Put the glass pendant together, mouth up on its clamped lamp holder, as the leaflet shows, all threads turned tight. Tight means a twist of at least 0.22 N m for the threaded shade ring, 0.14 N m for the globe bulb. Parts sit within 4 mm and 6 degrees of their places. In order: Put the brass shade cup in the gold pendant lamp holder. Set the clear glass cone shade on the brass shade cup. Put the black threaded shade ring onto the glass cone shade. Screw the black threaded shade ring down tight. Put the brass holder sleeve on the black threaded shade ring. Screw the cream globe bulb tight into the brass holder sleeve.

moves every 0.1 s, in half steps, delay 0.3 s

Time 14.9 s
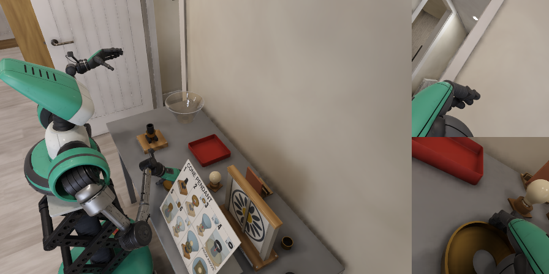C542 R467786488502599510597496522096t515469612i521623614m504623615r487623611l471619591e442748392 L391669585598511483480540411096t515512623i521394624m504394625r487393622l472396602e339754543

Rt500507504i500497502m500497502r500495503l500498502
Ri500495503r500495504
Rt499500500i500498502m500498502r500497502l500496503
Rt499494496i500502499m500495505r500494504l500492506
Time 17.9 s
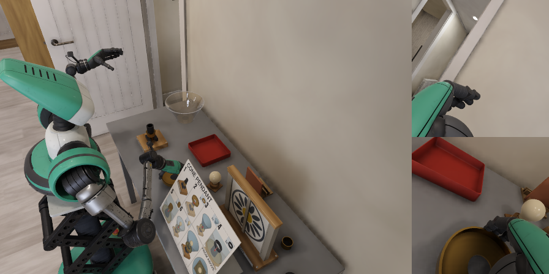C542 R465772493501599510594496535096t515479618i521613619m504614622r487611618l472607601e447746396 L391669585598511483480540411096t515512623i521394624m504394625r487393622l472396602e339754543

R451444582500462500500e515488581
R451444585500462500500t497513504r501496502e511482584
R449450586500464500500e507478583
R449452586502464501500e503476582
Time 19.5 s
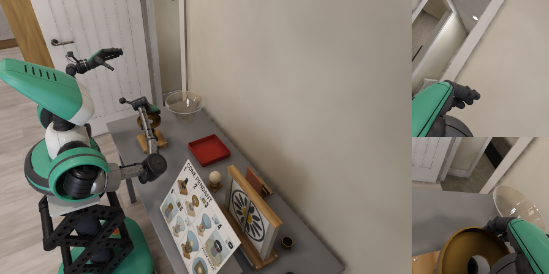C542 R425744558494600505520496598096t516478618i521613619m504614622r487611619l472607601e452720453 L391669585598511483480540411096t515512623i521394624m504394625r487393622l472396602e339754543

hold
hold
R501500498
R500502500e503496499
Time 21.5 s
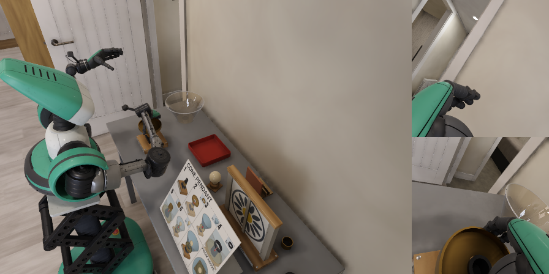C542 R426754559493600506517495598096t516478618i521613619m504613622r487610620l472607601e457712452 L391669585598511482480540411096t515512623i521394624m504394625r487393622l472396602e339754543

R500510500e501500498
R501512498e498504499
R500508500
R500510500
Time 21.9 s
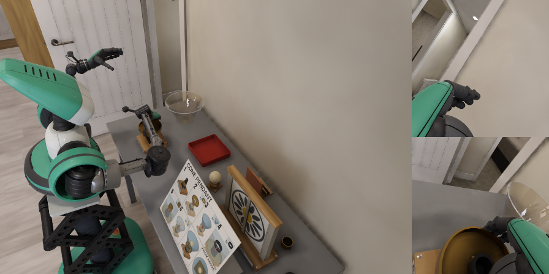C542 R426757559493600506517496598096t516478618i521613619m504613622r487610620l472607601e457711452 L391669585598511482480540411096t515512623i521394624m504394625r487393622l472396602e339754543

R498512499
R500510500
R501510498
R501510498
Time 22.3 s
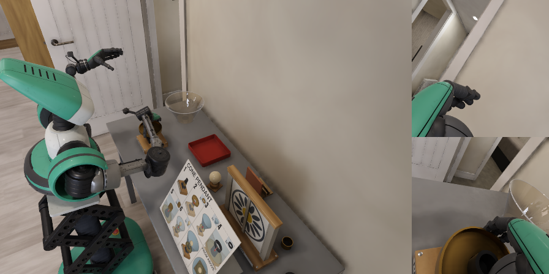C542 R426759559493600506517496598096t516478618i521613619m504613622r487610620l472607601e456712452 L391669585598511483480540411096t515512623i521394624m504394625r487393622l472396602e339754542

R498510499
R498510499
R500510500
R500498500t495515504i499488504r502491503
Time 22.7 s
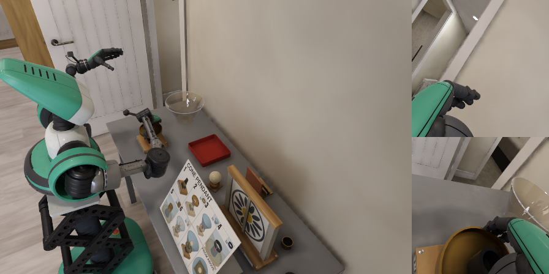C542 R426762559493600506517495598096t516478618i521613619m504613622r487610620l472607601e456713451 L391669585598511482480540411096t515512623i521394624m504394625r487393622l472396602e339754542

hold
hold
Rr501492502
hold
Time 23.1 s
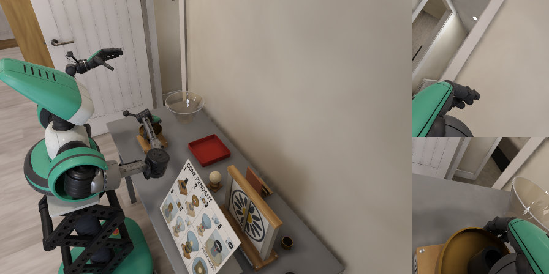C542 R426762559493600506517495598096t516478618i521613620m504613622r488610620l472607601e456714452 L391669585598511483480540411096t515512623i521394624m504394625r487393622l472396602e339754542

hold
Rt496514504 Lr500501500
R501500498t499507502i499495502m501493501r501496501 Lt500494501i500506501m500506500r500506500l500504502
Rt500499500i500501500m500501500r500501500 Lt500489501i500511501m500512500r500512500l500509504
Rt500499499i500501499m500501499r500501500l500501499 Lt500488501i500512501m500512500r500512500
R500500500500498500500t499498499i500501499m500501499r500501499l500502498 Lt500488500i500512500m500512500r500512500l500504502
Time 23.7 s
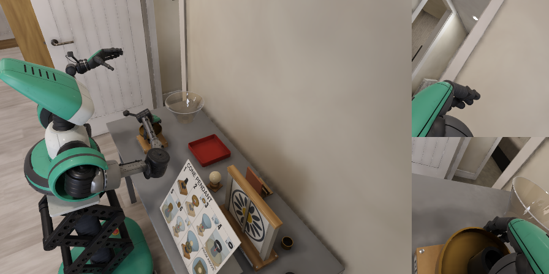C542 R426762559493600506517495598096t516478618i521613620m504614622r488610620l472607601e456714451 L391669585598511482480540411096t515512623i521395624m504394625r487394622l472396602e339754543

Rt498498499i500501499m500501499r500501499l500503498 Lt500488500i500511500m500512500r500512500l501506503
R500496500t500497498i500503498m500503498r500503498l500504497 Lt500488500i500510500m500512500r500512500l501511503
R500486500500504500500t503492494i500509493m500510492r500510492l499510491 Lt500488500i500511500m500512500r500512500l500515502
R501474498500508500500t498493493i499510492m500510491l499509492 L502500501t500497500i500502500m500501500r500505500l500509500
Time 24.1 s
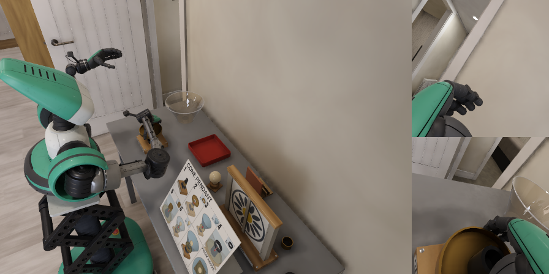C542 R426762559493600506516495599096t517476617i522615618m504616621r487613619l472608599e456714451 L391669585598511482480540411071t515496624i521411626m504410625r488410622l472404606e339754543

R507460490500510500500t498496496i499506496m500506494r500508494l499508493 L509502505504500502500t501483498i500509499m500504499r500504500l500506500
R518448480500514500500r500506496 L518506510507502504500t500499500i500504500m500505500r500503500l500502500
R537440461502518496500l500502497 L536512522514502508500t500498500i500504500m500505500l500503500
R553438445504522493500r500502498 L550520534519502510500t500494499i500505499
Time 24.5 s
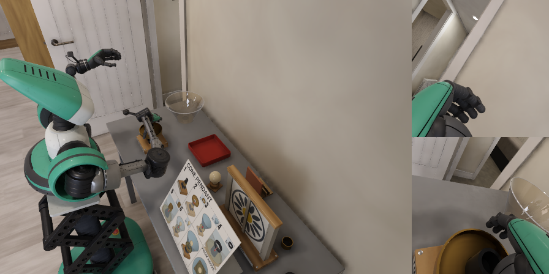C542 R426758559493600506520495598096t516467610i521625611m504626613r487622612l471618591e457712451 L391669585598511483480540411050t515485624i521421626m504420625r488422622l473419609e339754543

R561440433509524491500e543476434 L562530545525504516500t499500500i500501500
R565444426513524489500e543476425 L564542553529504518500t500502500i500499500
R566448424514524487500 L558560552532504517500
R569450424517524486500 L550574546533504518500
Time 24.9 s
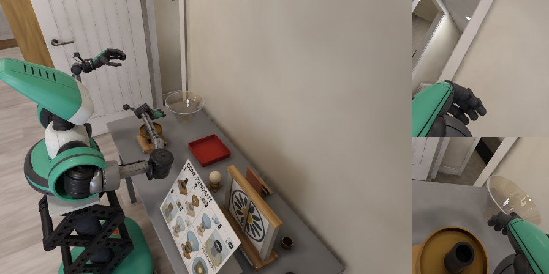C542 R437745549499599511535490593096t515467610i521625611m504626612r487627608l471619590e464708441 L401674592596521482474550418034t515476624i521428625m504425625r488425622l473423609e339753545

R569452424519526485500 L544582536532504520500
R568456421519526485500 L543588526532502520500
R568456421518524487500e511490408 L541590520532502517500
R568458421520524488500e506488405 L542590518532504517500
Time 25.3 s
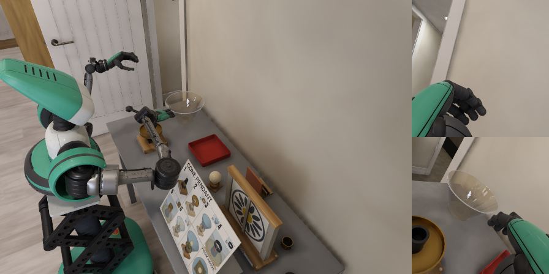C542 R450735535509597522548477585096t515467610i521625611m504626612r487627608l471619590e471705423 L411686601592536485465562430040t515480624i521426625m504425625r488425622l473423609e339753545

R570456422519524490500 L544590515532504520500
R570460422516524495500 L545594513532504520500
R572460423514522499500 L545592513532504520500
R572460423512522502500e484482416 L546590511532506520500e511506492
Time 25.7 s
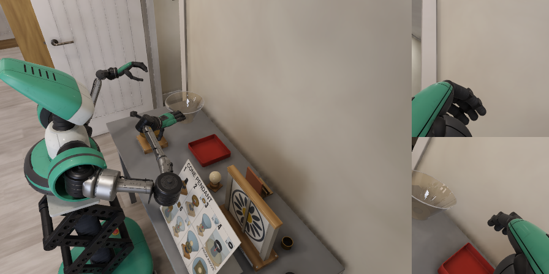C542 R465726519522592533559460570096t515467610i521625611m504626612r487627608l471619590e472704404 L420706606586550493454571447040t515480624i521426625m504425625r488425622l473423609e339755541

R572460423509522505500e482474424 L545588509533504518500
R571458425505524507500 L545586509532504517500
R571460425500524512500 L538576509525504516500
R572458425496522516500 L530558507520502513500
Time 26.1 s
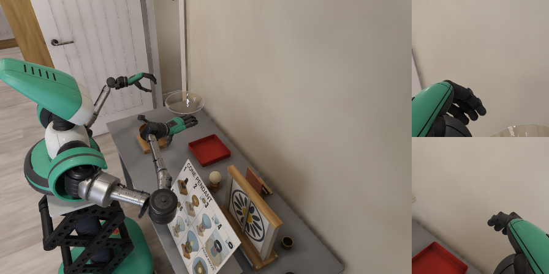C542 R480717503528588539570453555096t515467610i521625611m504626612r487627608l471619590e469701386 L430726609578562503442574466040t515480624i521426625m504425625r488425622l473423609e341756539

R572458425492522519500 L523544503518502510500
R573458424489524519500 L519534503512502507500
R573460424489524521500e492470485 L511520501507500504500
R572460425485524524500e498470495
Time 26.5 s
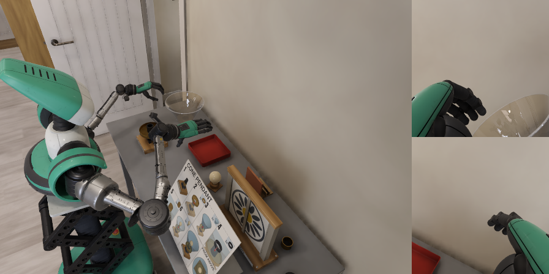C542 R495708487526591534582461542096t515467610i521625611m504626612r487627608l471619590e465696376 L438741611572568513434573481040t515480624i521426625m504425625r488425622l473423609e342756539

R572460425483524523500e503472506
R572462425482524520500
R573462424483524518500
R572464423483524518500
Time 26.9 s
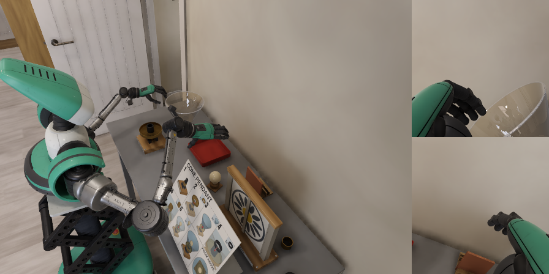C542 R511700471515597521593479530096t515467610i521625611m504626612r487627608l471619590e465690374 L440744611570569517432572484040t515480624i521426625m504425625r488425622l473423609e343756538

R572464423485524515500
R569466424487524511500
R561470429490522506500
R550476436492520502500
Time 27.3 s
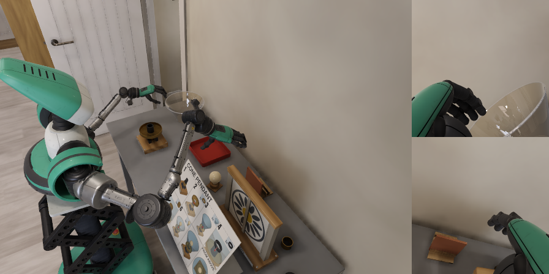C542 R526693454504600507599495514096t515467610i521625611m504626612r487627608l471619590e467685379 L440744611570569516432572484040t515480624i521426625m504425625r488425622l473423609e343756538

R535484453496514500500
R521490470498508499500
R510496485498504499500
hold
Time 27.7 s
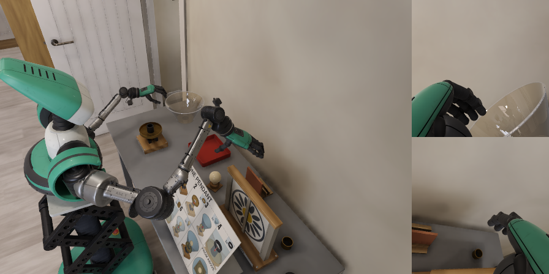C542 R538687439499600500600501498096t515467610i521625611m504626612r487627608l471619590e468682381 L440744611570569516432572484040t515480624i521426625m504425625r488425622l473423609e343756538

hold
R499498502
Re497496496 L500500500
L504508497
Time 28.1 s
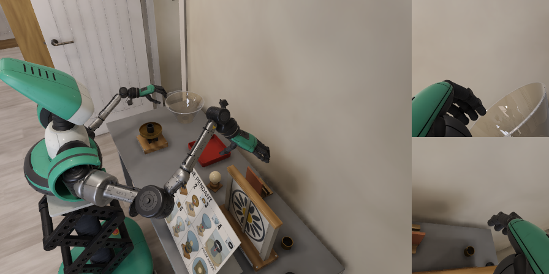C542 R540686437499600500600501497096t515467610i521625611m504626612r487627608l471619590e468682381 L440744611570569516432572484040t515480624i521426625m504425625r488425622l473423609e343756538

L510516494500502500500
L519530494
L524542497
L529552502
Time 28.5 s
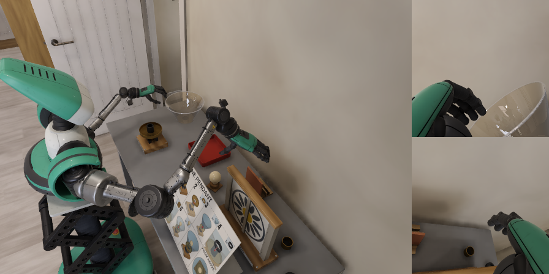C542 R540686437500600500600500497096t515467610i521625611m504626612r487627608l471619590e467681381 L440745611570569516432572484040t515480624i521426625m504425625r488425622l473423609e343757538

L529556505
L528554506
L526550507
L520538504
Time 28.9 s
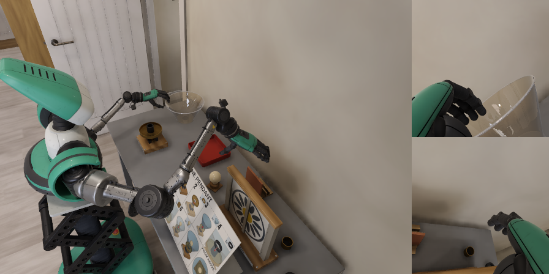C542 R540686437500600500600500497096t515467610i521625611m504626612r487627608l471619590e467681381 L446755611570569516432572485040t515480624i521426625m504425625r488425622l473423609e347757537

L512528502
L506512501
hold
L500500500
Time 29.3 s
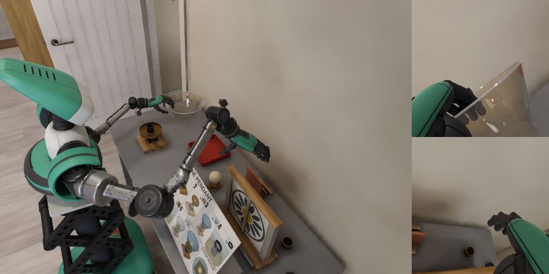C542 R540686437500600500600500497096t515467610i521625611m504626612r487627608l471619590e467681381 L451764612570569516432572485040t515480624i521426625m504425625r488425622l473423609e351757536

hold
Lt500498500i500502500m500503500r500503500l500503500
Lt500496500i500504500m500505500r500505500l500505500
Li500504500m500505500r500505500l500505500
Lt500497500i500504500m500505500r500505500l500500501
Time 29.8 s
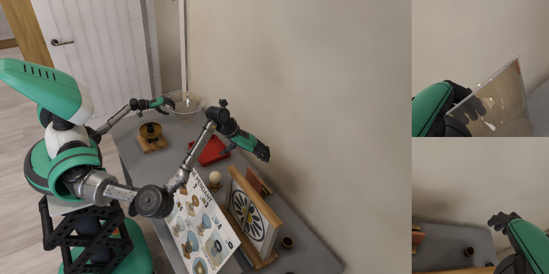C542 R540686437500600500600500497096t515467610i521625611m504626612r487627608l471619590e467681381 L451765612570569516432572485039t515480624i521427625m504426625r488426622l473423609e351757536

Lt500497500i500504500m500505500r500505500l500499500
Lt500497500i500504500m500505500r500505500l500499500
Lt499497500i500504500m500505500r500505500l500499500
Lt499497500i500504500m500505500r500505500
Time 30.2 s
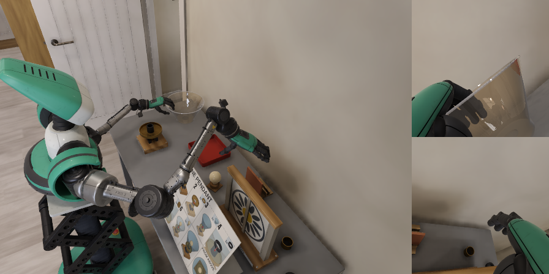C542 R540686437500600500600500497096t515467610i521625611m504626612r487627608l471619590e467681381 L451765612570569516432572485029t516476624i521432625m504433625r488432622l472426610e351757536

Lt500496500i500504500m500505500r500505500
Lt500496500i500505500m500505500r500505500
Lt500496500i500505500m500505500r500505500
Lt500497500i500505500m500505500r500505500
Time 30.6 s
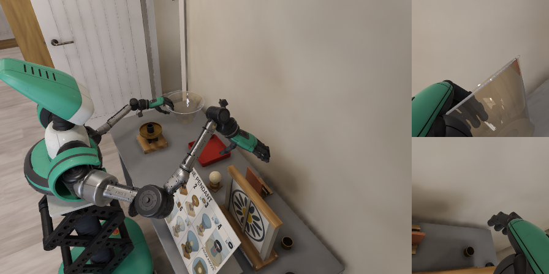C542 R540686437500600500600500497096t515467610i521625611m504626612r487627608l471619590e467681381 L451765612570569516432572485019t515472624i521437625m504439625r488439622l472424609e351757536

Lt500497500i500505500m500505500r500501500
Lt500496500i500505500m500505500r500500499
Li500499500m500502500
Lt500496500m500500499
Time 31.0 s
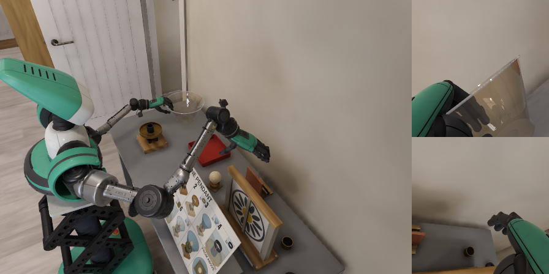C542 R540686437500600500600500497096t515467610i521625611m504626612r487627608l471619590e467681381 L451765612570569516432572485007t515467624i521444626m504446626r487442622l472424609e351757536

Lt500496500i500498500
Lt500496500
Lt500496500
Lt500500499i500502500l500499500
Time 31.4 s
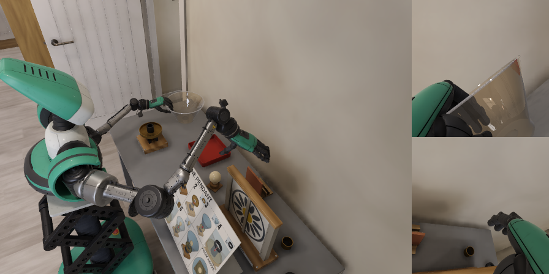C542 R540686437500600500600500497096t515467610i521625611m504626612r487627608l471619590e467681381 L451765612570569516432572485003t515462624i521442626m504445625r487442622l472424609e351757536

Lt501492497i500506498m500504499r500502499l500500499
Lt502482493i499511496m500506497r500503499l500501500
L497498501t502477490i499512495m501508496r501503499
L496488503500502500500r501504499l500502500
L493474501500506500500
L480456491501514498500
L462440477499522497500l500502500
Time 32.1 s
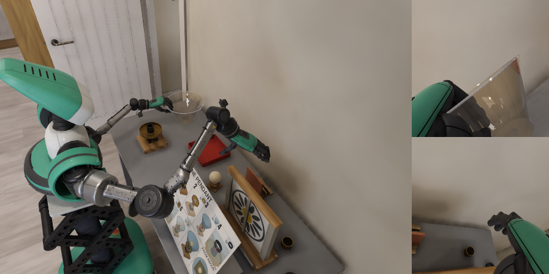C542 R540686437500600500600500497096t515467610i521625611m504626612r487627608l471619590e467681381 L451765612570570515432571485000t516459623i521446625m505446625r488442621l472425609e351757537

L447428464499530497500t502477490
L436422454499534497500
L431422447500538496500
L432422445500540496500i500508497l500502500
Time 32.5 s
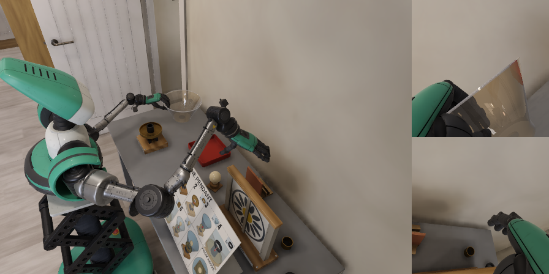C542 R540686437500600500600500497096t515467610i521625611m504626612r487627608l471619590e467681381 L444755608570571505429571495000t516461624i520446624m505448625r488444621l472428609e345755541

L433424443499540497500
L433426443497540496500
L435428440497540496500
L436430438497540496500
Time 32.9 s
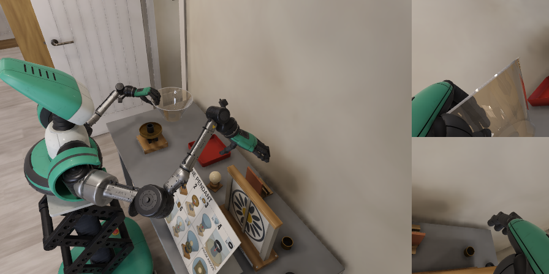C542 R540686437500600500600500497096t515467610i521625611m504626612r487627608l471619590e467681381 L428738594568571484431570517000t516461624i521446624m505448625r488444621l472429609e336752545

L439434437497540496500
L442440439497538496500
L452456446497532496500
L463472459496524498500
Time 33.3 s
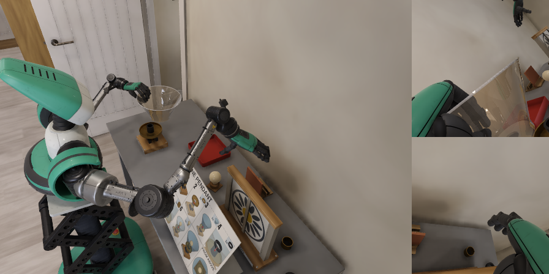C542 R540686437500600500600500497096t515467610i521625611m504626612r487627608l471619590e467681381 L415725581561571465438570535000t516461624i521446624m505448625r488444621l472429609e332749548

L480494478496518498500
L494508494497512496500
L501510503t502476489m499505497l501501500
hold
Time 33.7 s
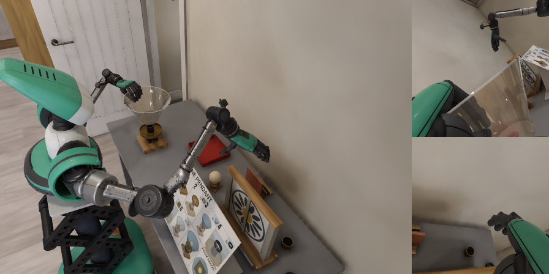C542 R540686437500600500600500497096t515467610i521625611m504626612r487627608l471619590e467681381 L408721573555571457444570544000t516461624i521446624m505448625r488444621l472429609e330747550

L498496499496500495500
hold
hold
hold
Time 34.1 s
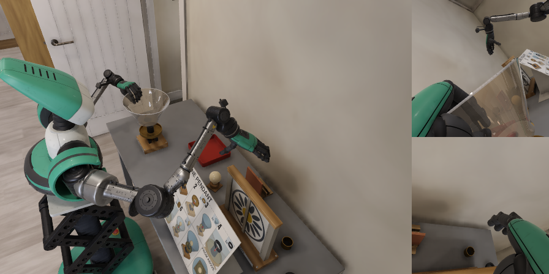C542 R540686437500600500600500497096t515467610i521625611m504626612r487627608l471619590e467681381 L409723574555571455445571545000t516461624i521446624m503448625r488444621l473430609e331747550

hold
L502504496498500495500
L504514493499500493500
L506522489498500492500
L507526488498500492500
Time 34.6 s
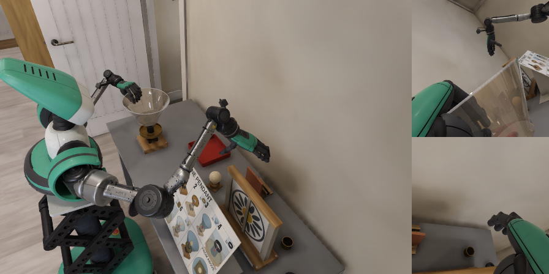C542 R540686437500600500600500497096t515467610i521625611m504626612r487627608l471619590e467681381 L409723574555570454446572544000t516460624i521446625m503447625r488444621l473430609e331748549

L504522493499500493500
L501512498
L498504499
hold
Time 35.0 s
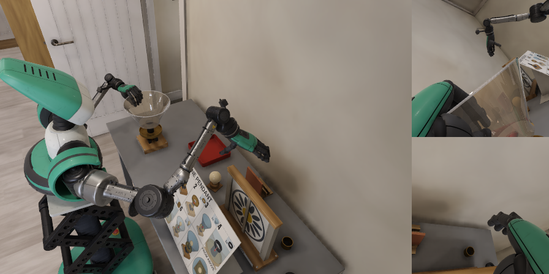C542 R540686437500600500600500497096t515467610i521625611m504626612r487627608l471619590e467681381 L410729572558568455449573545000t516461624i521446625m503447625r488444621l473430609e331751545

L498496499
hold
hold
hold
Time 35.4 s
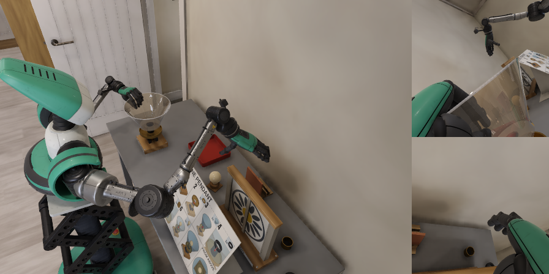C542 R540686437500600500600500497096t515467610i521625611m504626612r487627608l471619590e467681381 L410730572558568455449573545000t516460624i521446625m503447625r488444621l473430609e331751545

Lt502477490i499508497l499500500
hold
L498494499
hold
L498496499
hold
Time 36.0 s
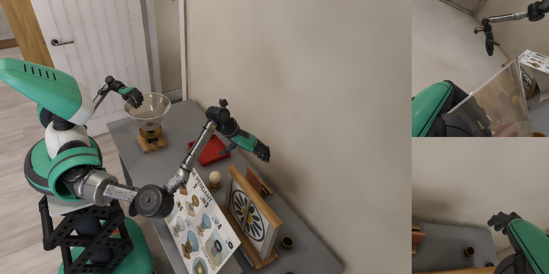C542 R540686437500600500600500497096t515467610i521625611m504626612r487627608l471619590e467681381 L410730572558568455449573545000t516461624i521446625m503447625r488444621l472430609e331751545

L498500499
L498502499
L498506499
L498506499
L498506499
